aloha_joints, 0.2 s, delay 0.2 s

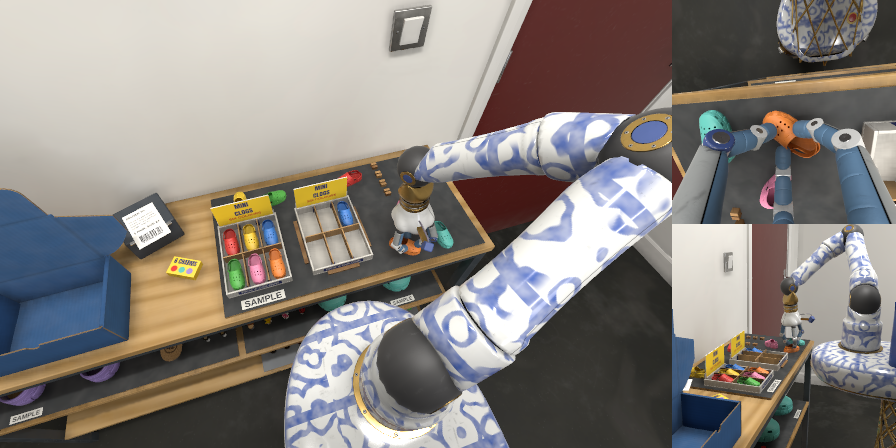R joints 80 47 67 132 -69 55 -18, 348 -164 45, -8 -11 -99, 59 80 -13, 23, tips 0 -18 145, 18 9 146, -18 9 146. Torso joints 540. Base. Head -17 56. Camera 8 130 733, 53 -16 -83, -29 -96 0
[1.390, 0.824, 1.167, 2.301, -1.196, 0.963, -0.316, 0.16, 0.000, -0.018, 0.145, 0.018, 0.009, 0.146, -0.018, 0.009, 0.146, 0.540, 0.000, 0.000, 0.000, -0.299, 0.978]

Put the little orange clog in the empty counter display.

[1.403, 0.806, 1.191, 2.300, -1.167, 0.974, -0.333, 0.05, 0.000, -0.017, 0.145, 0.012, 0.007, 0.144, -0.012, 0.007, 0.144, 0.540, 0.000, 0.000, 0.000, -0.299, 0.978]
